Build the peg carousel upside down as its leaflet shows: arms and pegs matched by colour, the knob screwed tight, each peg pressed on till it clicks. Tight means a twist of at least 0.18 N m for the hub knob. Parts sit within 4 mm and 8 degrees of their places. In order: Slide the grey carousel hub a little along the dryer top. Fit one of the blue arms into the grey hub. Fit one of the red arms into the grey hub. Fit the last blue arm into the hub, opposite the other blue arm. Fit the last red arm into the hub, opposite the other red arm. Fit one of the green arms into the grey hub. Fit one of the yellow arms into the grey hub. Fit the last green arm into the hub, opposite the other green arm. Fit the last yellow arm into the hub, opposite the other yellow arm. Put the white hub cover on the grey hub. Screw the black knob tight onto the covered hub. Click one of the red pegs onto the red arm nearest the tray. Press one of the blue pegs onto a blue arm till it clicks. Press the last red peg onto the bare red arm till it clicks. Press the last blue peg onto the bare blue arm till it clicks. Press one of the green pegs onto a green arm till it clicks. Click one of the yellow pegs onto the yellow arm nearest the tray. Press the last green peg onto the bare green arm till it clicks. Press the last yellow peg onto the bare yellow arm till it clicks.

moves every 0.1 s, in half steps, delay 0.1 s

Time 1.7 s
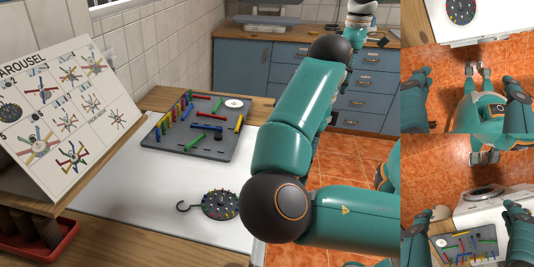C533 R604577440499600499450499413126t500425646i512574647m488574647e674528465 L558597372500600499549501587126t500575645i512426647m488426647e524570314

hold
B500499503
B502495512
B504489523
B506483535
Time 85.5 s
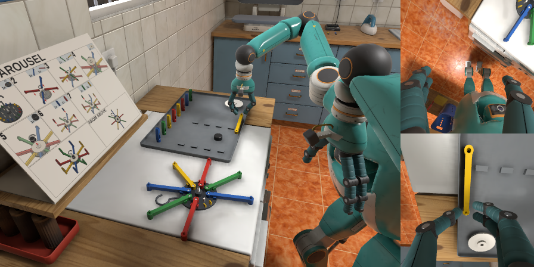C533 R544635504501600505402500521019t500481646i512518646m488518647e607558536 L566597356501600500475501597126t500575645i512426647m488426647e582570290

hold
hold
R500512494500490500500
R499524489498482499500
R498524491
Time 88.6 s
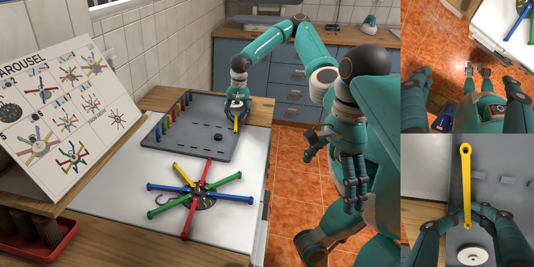C533 R540642503501600505401500513007t500488645i512512646m488511646e599559536 L566597356501600500475501597126t500575645i512426647m488426647e581570290

Rt500516493i500487495m500487495
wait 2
R497478482500506500500
R493460460500512500500
R487466430499526502500t500514493i500488495m500488495
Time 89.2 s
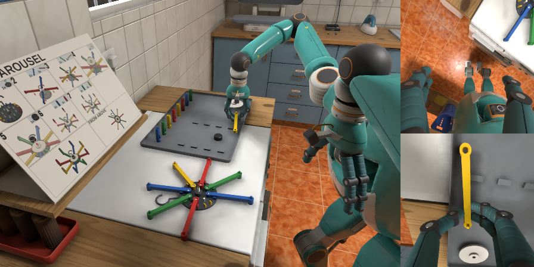C533 R539639500501600505401500516007t500488645i512512646m488511646e599559536 L566597356501600500475501597126t500575645i512426647m488426647e581570290

R482482403499540502500
R479492390499550502500
R479496384499558502500
R477496383498564501500
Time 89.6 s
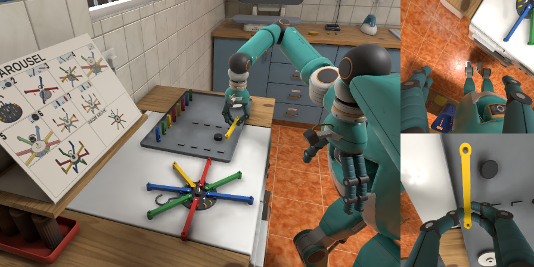C533 R535635479501600504411499546007t500488645i512512646m488511646e583564535 L566597356501600500475501597126t500575645i512426647m488426647e581570290

R477494383498568501500e380544447
R478494381498574501500
R479494382499576504500
R480496380499576504500
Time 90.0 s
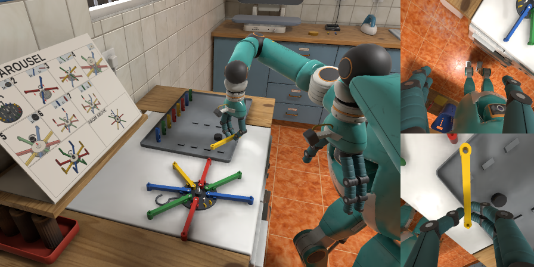C533 R530634453503600502446500584007t500488645i512512646m488511646e556574524 L566597356501600499475501597126t500575645i512426647m488426647e581570290

R479496382497576503500
R479496382498578501500e427510398
R479496384499578502500
R479494382499576504500
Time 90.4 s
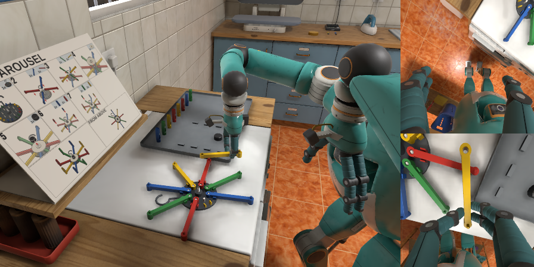C533 R525633427503600501501499600007t500488645i512512646m488511646e537579502 L566597356501600499475501597126t500575645i512426647m488426647e581570290

R480496380499574504500
R479496382499570502500
R481496382498566501500
R481496384499562502500
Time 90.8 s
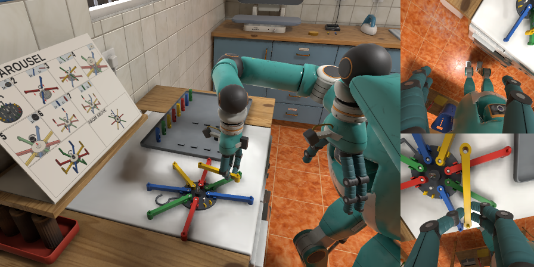C533 R520633400502600501553498585007t500488645i512512646m488511646e527580476 L566597356501600499475501597126t500575645i512426647m488426647e581570290

R480496386499558502500
R484504396499548502500
R487512415499536502500
R491524445499522502500
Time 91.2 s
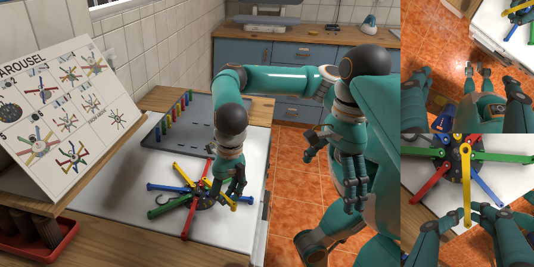C533 R516633376502600501582498557007t500488645i512512646m488511646e526580451 L566597356501600500475501597126t500575645i512426647m488426647e581570290

R493534473498510501500
R496524491
hold
hold
